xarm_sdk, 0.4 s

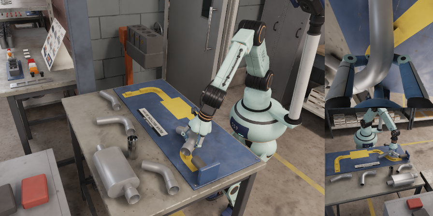R 505 166 38, 19 -15 -97, -72 65 -25, 0, tips 0 -10 138, 6 1 137, -4 1 136. Base. Camera 1051 836 748, -43 -73 -53, -87 48 4
arm.set_servo_cartesian([504.5, 165.6, 37.6, -165.8, 0.9, -132.1])
arm.set_gripper_position(0)
arm.move_thumb(0.0, -9.9, 138.1)
arm.move_index(6.2, 0.8, 136.6)
arm.move_middle(-4.5, 1.1, 136.1)
base.move(0.0, 0.0, 0.0)

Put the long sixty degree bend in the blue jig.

arm.set_servo_cartesian([504.2, 166.0, 38.6, -165.7, 0.9, -132.1])
arm.set_gripper_position(46)
arm.move_thumb(0.0, 4.0, 132.8)
arm.move_index(-14.4, -7.9, 124.6)
arm.move_middle(16.1, -8.0, 123.6)
